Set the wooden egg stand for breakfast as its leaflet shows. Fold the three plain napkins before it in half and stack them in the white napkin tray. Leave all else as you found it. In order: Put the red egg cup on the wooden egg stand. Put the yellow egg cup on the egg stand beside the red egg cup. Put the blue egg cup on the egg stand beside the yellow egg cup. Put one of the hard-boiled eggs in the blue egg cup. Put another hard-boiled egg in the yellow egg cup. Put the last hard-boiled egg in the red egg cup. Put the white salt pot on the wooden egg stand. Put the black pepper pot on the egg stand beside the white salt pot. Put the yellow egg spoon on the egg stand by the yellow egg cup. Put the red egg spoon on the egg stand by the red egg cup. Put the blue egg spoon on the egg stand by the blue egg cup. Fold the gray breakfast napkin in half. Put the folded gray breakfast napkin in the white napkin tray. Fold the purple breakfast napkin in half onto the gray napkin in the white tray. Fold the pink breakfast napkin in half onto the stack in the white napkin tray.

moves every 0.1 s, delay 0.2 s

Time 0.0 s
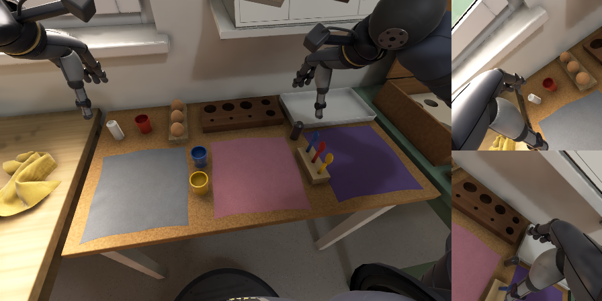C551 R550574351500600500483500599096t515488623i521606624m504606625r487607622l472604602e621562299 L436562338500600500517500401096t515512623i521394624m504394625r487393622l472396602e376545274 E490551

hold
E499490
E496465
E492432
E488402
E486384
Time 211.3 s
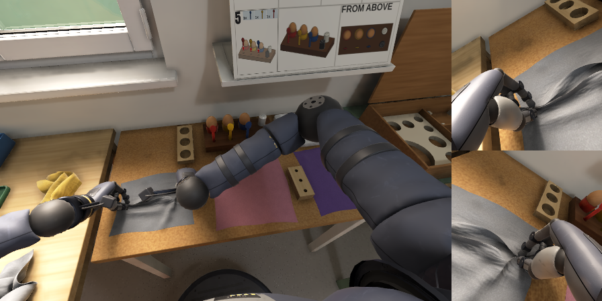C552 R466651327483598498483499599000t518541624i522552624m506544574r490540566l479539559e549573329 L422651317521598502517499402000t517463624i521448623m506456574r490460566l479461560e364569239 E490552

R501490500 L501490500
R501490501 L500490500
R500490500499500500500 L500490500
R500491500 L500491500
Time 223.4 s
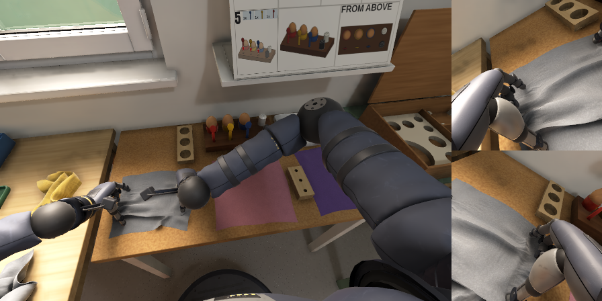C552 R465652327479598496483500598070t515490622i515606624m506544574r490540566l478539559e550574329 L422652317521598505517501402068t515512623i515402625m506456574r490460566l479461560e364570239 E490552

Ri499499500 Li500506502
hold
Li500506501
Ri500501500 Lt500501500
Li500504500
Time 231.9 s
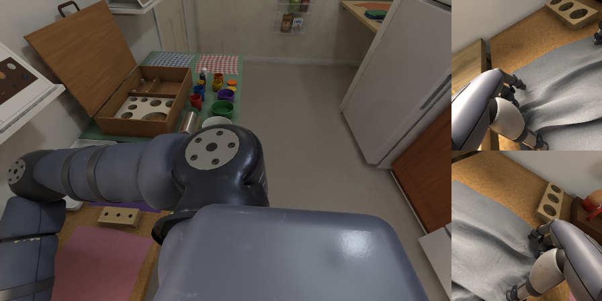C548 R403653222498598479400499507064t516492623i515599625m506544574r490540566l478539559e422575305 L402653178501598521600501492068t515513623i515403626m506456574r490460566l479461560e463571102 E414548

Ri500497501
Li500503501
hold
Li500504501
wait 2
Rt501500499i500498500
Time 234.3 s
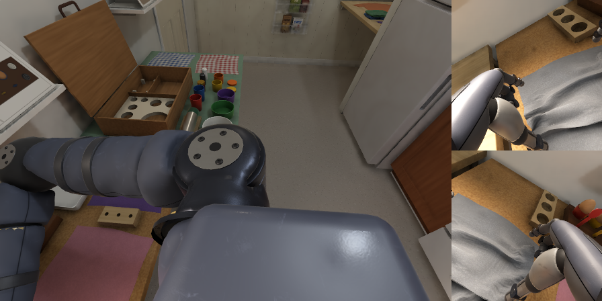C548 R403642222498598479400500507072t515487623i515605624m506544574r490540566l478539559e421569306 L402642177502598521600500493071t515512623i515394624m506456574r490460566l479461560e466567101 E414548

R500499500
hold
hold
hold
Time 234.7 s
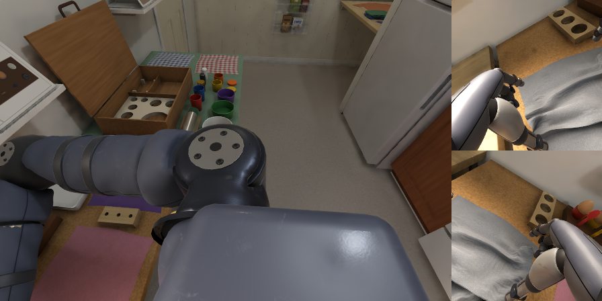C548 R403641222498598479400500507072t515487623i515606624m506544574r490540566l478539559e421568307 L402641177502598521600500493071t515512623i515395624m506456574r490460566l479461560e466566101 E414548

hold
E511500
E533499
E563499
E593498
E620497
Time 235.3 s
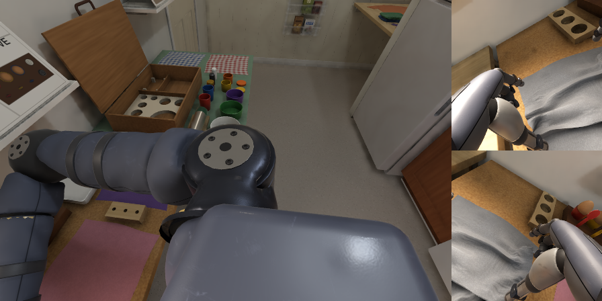C547 R402641234496598480402500519072t515487623i515606624m506544574r490540566l478539559e430568316 L396641189504598521598500481071t515512623i515395624m506456574r490460566l479461560e451566106 E421548

E641497
E654497
E660497
E657497
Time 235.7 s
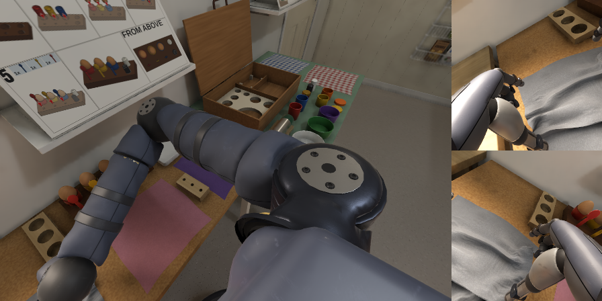C547 R418641288485598485428500570072t515487623i515606624m506544574r490540566l478539559e486568341 L389642254515598515572500430071t515512623i515395624m506456574r490460566l479461560e389567154 E454547

E646497
E627497
E602497
E571498
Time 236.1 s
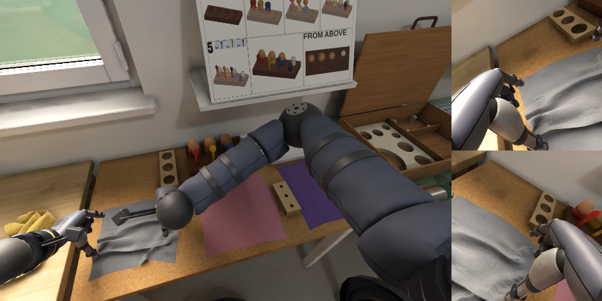C546 R468641327479598497486500599072t515487623i515606624m506544574r490540566l478539559e555569328 L424642318521598503514500401071t515512623i515395624m506456574r490460566l479461560e363567239 E492546

hold
hold
hold
hold
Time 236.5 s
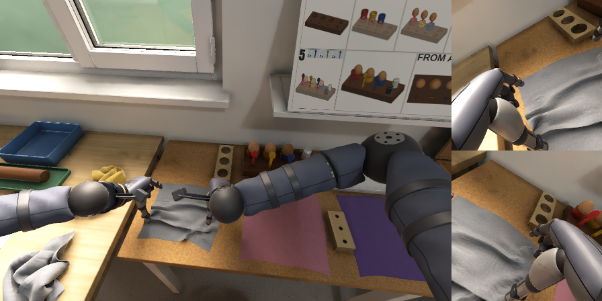C546 R492642332479598502510500600072t515487623i515606624m506544574r490540566l478539559e576569313 L447642334521598498490500400071t515512623i515395624m506456574r490460566l479461560e369567272 E506546

hold
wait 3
B497500500
B488500500
B475500500
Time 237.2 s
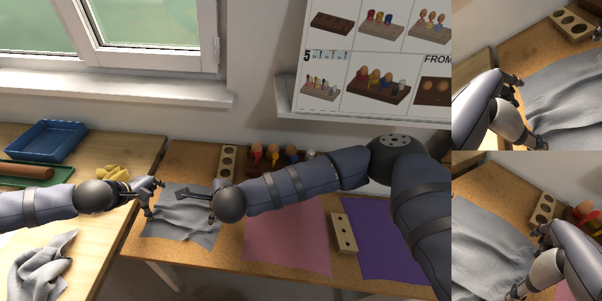C546 R492642332479598502510500599072t515487623i515606624m506544574r490540566l478539559e576569312 L447642334521598498490500401071t515512623i515395624m506456574r490460566l479461560e369567272 E506546

L500498497 B462500500
B452500500
B445500501
B441500501
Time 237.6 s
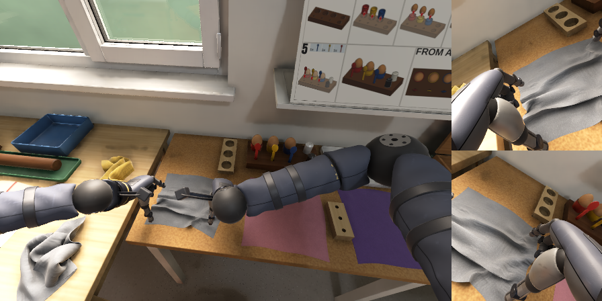C546 R492642332479598502510500599072t515487623i515606624m506544574r490540566l478539559e576569312 L447642334521598498490500401071t515512623i515395624m506456574r490460566l479461560e369567272 E506546

B440500501
R500500500 B444500500
B451500500
B461500500
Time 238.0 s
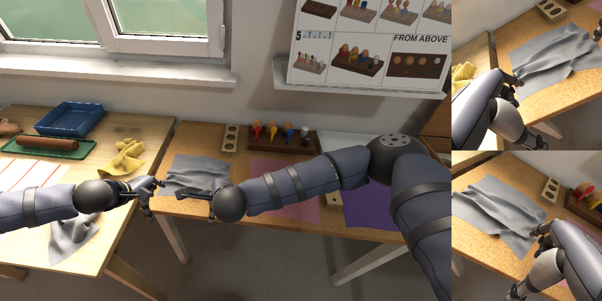C545 R492641333479598503510500599072t515487623i515606624m506544574r490540566l478539559e576569313 L447642335521598498490500401071t515512623i515395624m506456574r490460566l479461560e369567273 E506546

B473500500
B487500500
hold
hold
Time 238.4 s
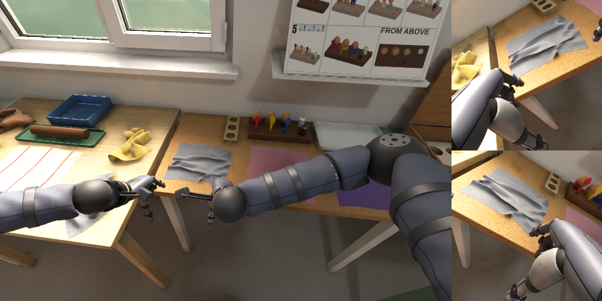C545 R492641333479598503510499599072t515487623i515606624m506544574r490540566l478539559e576569313 L447642335521598498490500401071t515512623i515395624m506456574r490460566l479461560e369567274 E506546

hold
hold
hold
hold
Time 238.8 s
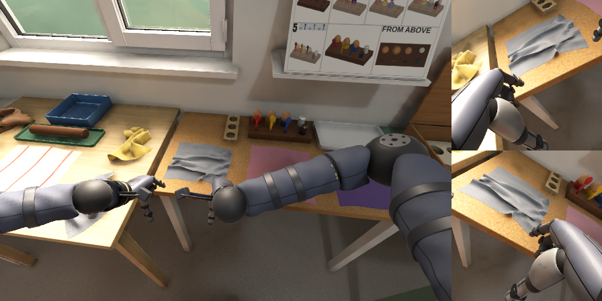C546 R492642332479598502510500599072t515487623i515606624m506544574r490540566l478539559e576569312 L447642334521598498490500401071t515512623i515395624m506456574r490460566l479461560e369567272 E506546

hold
hold
hold
hold
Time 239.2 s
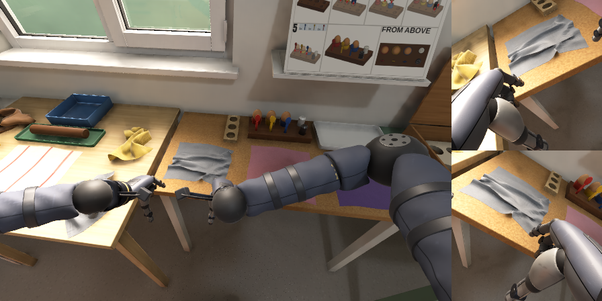C546 R492642332479598502510500599072t515487623i515606624m506544574r490540566l478539559e576569312 L447642334521598498490500401071t515512623i515395624m506456574r490460566l479461560e369567272 E506546

hold
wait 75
R500500501 L500500502
R500501503 L500502505501500500500
R499504507502500500500 L500504511502500500500
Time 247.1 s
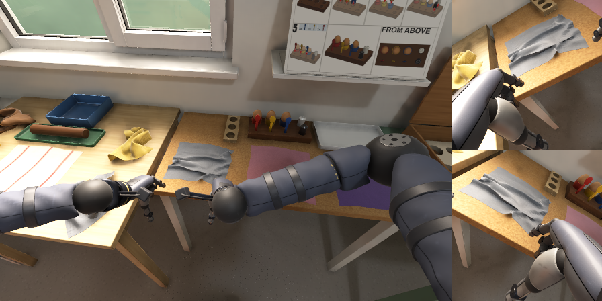C546 R492642332479598502510500599072t515487623i515606624m506544574r490540566l478539559e576569312 L447642334521598498490500401071t515512623i515395624m506456574r490460566l479461560e369567273 E506546

R499506511503500500500 L500506518503500500500
R499508514503500500500 L500508524503500500500
R499509518504500500500 L501510527504500499500
R498510518504500499500 L500510527504500499500
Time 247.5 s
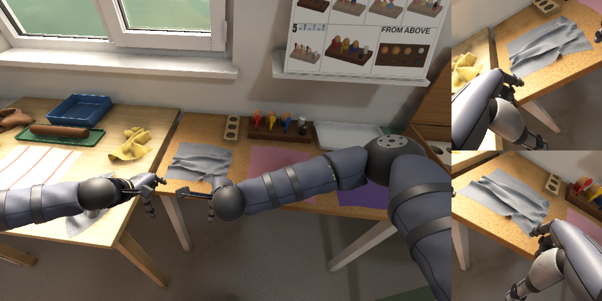C546 R492644336479598505510497599072t515487623i515606624m506544574r490540566l478539559e575570312 L447644341521598501489503401071t515512623i515395624m506456574r490460566l479461560e371570276 E506546

R498509517504500499500 L500510525504500500500
R499509514503500500500 L500510519503500500500
R500509511502500500500 L500510513502500500500
R500509506502500500500 L500509507502500500500
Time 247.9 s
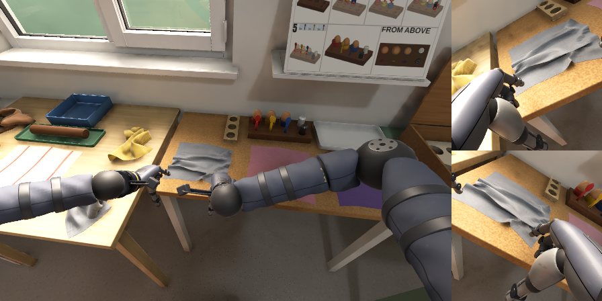C546 R491648344481598511510491599072t515487623i515606624m506544574r490540566l478539559e573572312 L448649352522597506489508401071t515512623i515395624m506456574r490460566l479461560e374574281 E506546

R500508503 L500508502
R499508500 L500508500
R499508500 L500508500
R500508500 L500506500
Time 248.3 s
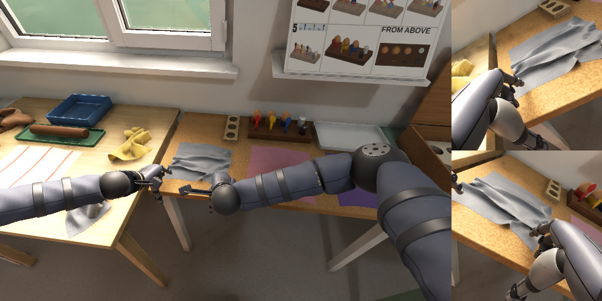C546 R491652347480597513510489599072t515487623i515606624m506544574r490540566l478539559e572575312 L447653355522597508489510401071t515512623i515395624m506456574r490460566l479461560e375576282 E506546

R501506499 L500504499
R501504498 L500502497
R501502498 L499502495
R502501497 L499501494
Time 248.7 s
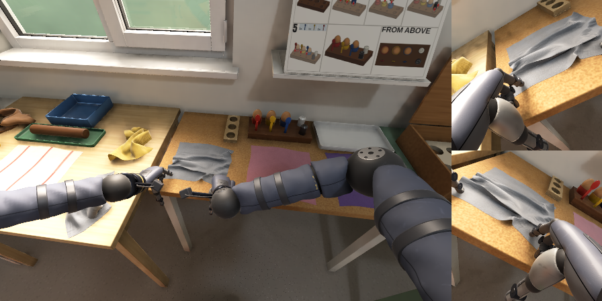C546 R491655347480597513510489599072t515487623i515606624m506544574r490540566l478539559e571577311 L447655355522597508489511401071t515512623i515394624m506456574r490460566l479461560e375577282 E506546

R503501494 L499501492
R503501492 L499501491
R502500492 L498500492i500502501
R502500492i499498501 L498500492i500503501
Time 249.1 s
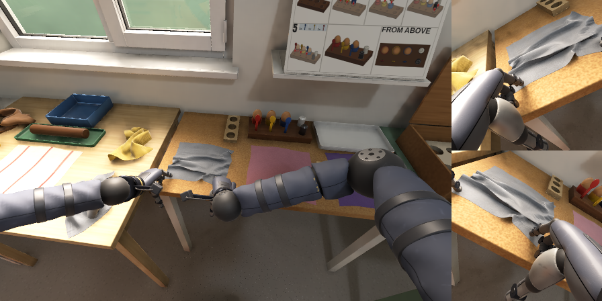C546 R492655345480597513510489599073t515487623i516607623m506544574r490540566l478539559e572577311 L447655352522597508489511401072t515512623i515393623m506456574r490460566l479461560e374577280 E506546

R503500492 L499501492
R503500492 L499501492i500503501
R503501492 L499500492
R503501492i500498501 L499500492
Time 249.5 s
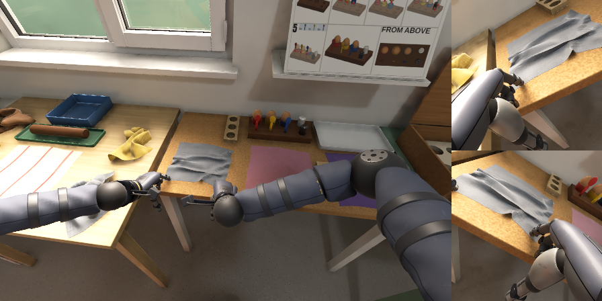C546 R493655341480597513510489599073t515487623i515606623m506544574r490540566l478539559e573577311 L446655349522597508489511401072t515512623i515393623m506456574r490460566l479461560e373576278 E506546

R503501492i500497501 L499500492i500504501
R503500492 L499501493
R503500492 L499501494i500504501
R502500493 L499500496
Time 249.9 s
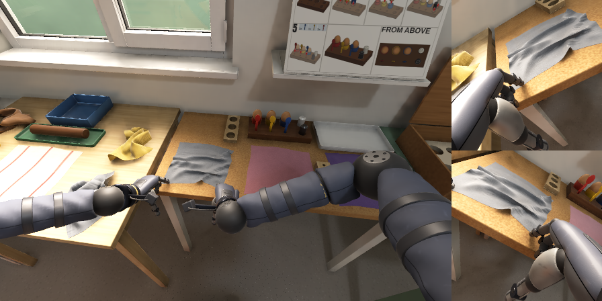C546 R494655338480597513510489599072t515487623i515605624m506544574r490540566l478539559e575578310 L446655345522597508489511401071t515512623i515394623m506456574r490460566l479461560e372576276 E506546

R502500495 L499500498
R501501497i500501499 L500501499e500497502
R501501498 Li499503501
Ri499502499
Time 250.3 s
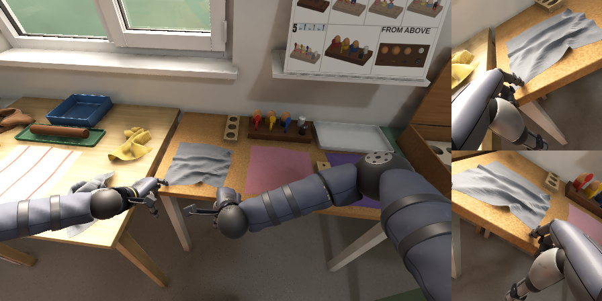C546 R495655335480597513510489599071t515487623i515604624m506544574r490540566l478539559e575578310 L445655344522597508489511401071t515512623i516394623m506456574r490460566l479461560e372575276 E506546

Li499504501
Li500505501
Ri499502499 Li500507502
R500500500i499503499 Li500508502
Li500509502
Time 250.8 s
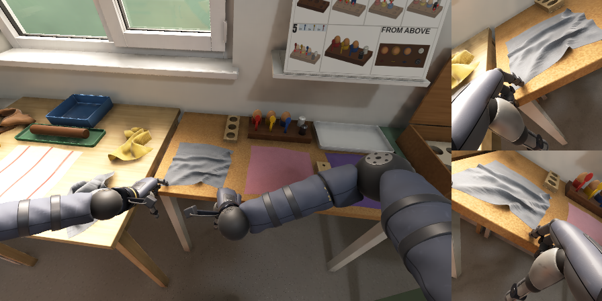C546 R495656335480597513510489599071t515487623i515604624m506544574r490540566l478539559e576578310 L446655344522597508489511401071t515512623i515395623m506456574r490460566l479461560e372575276 E506546

Li500510503
Li500510503
Li500511503
Li500511502
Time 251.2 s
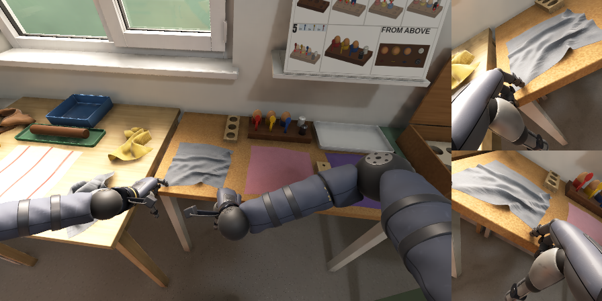C546 R495656335480597513510489599073t515487623i515607623m506543574r490540566l478539559e575578310 L445655344522597509489511401069t515512623i515398625m506456574r490460566l479461560e372575276 E506546

hold
hold
Ri500499500
hold
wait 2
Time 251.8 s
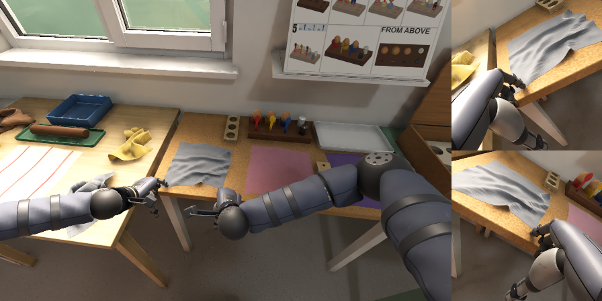C546 R495656335480597513510489599072t515487623i515606623m506544574r490540566l478539559e575578310 L445655344522597509489512401068t515512623i515401625m506456574r490460566l479461560e372575276 E506546

hold
R500499500
R499497501
R499494502
R498492504
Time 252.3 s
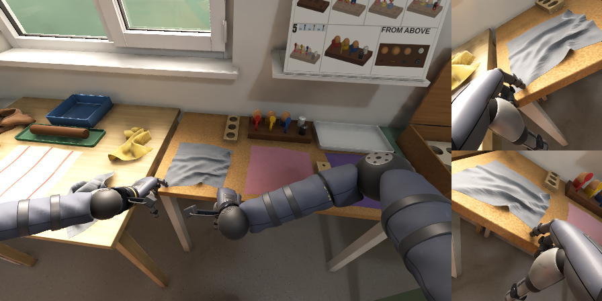C546 R495655335480597513510489599072t515487623i515606623m506544574r490540566l478539559e575578310 L445655344522597509489512401068t515512623i515401625m506456574r490460566l479461560e372575276 E506546

R498492508
R496493512
R495495516
R495498518
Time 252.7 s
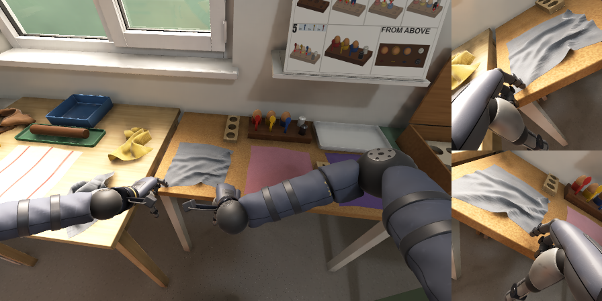C546 R494652338480597513510489599072t515487623i515606623m506544574r490540566l478539559e575576311 L445655344522597509489512401068t515512623i515401625m506456574r490460566l479461560e372575276 E506546

R495501516
R496503513
R497505508
R499507504
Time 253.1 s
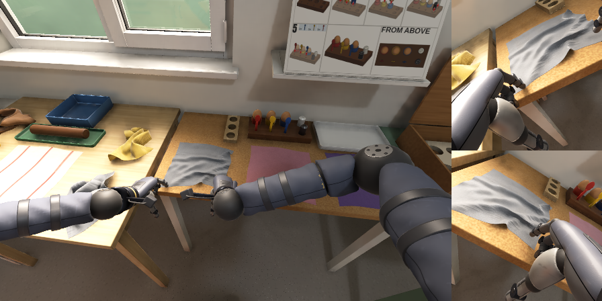C546 R492652345480597512510489599072t515487623i515606623m506544574r490540566l478539559e573575312 L445655344522597509489512401068t515512623i515401625m506456574r490460566l479461560e372575276 E506546

R500508501
R500508500
R500506500
R500504499
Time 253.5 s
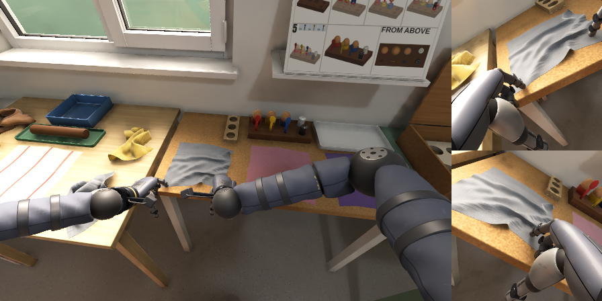C546 R492655346480597512510489599072t515487623i515606623m506544574r490540566l478539559e572577311 L445655344522597509489512401068t515512623i515401625m506456574r490460566l479461560e372575276 E506546

R501503498i501499501
R501503497i501499501
R502503496
R503503494i500497501
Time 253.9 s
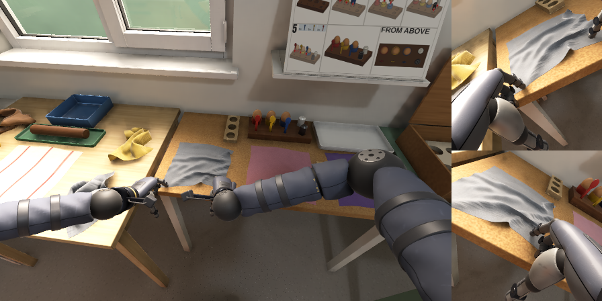C545 R492656346480597513510488599073t515487623i515608623m506544574r490540566l478539559e572578311 L445655344522597509489512401068t515512623i515401625m506456574r490460566l479461560e372575276 E506546

R503502493
R503502493i499494502
R503502493
R503502492i499493502
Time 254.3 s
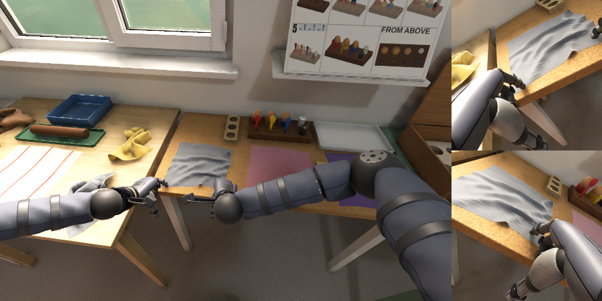C546 R493656344480597513510488599074t515487623i516609623m506544574r490540566l478539559e573578311 L445655344522597509489512401068t515512623i515401625m506456574r490460566l479461560e372575276 E506546

R503502492
R504502492i498493502
R504503492i498493502
R503503493
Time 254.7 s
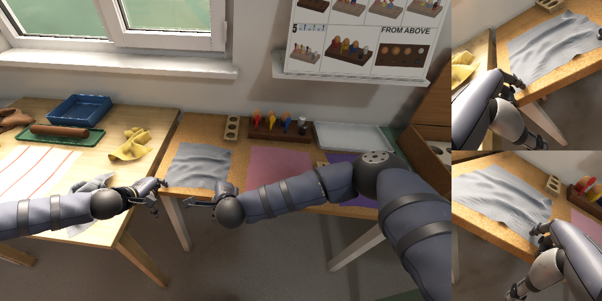C546 R494656341480597514510488599073t515487623i516607623m506544574r490540566l478539559e574578310 L445655344522597509489512401068t515512623i515401625m506456574r490460566l479461560e372575276 E506546

R503502492i498492502
R503502492i498491502
R503503493i499490503
R503503494i499490503
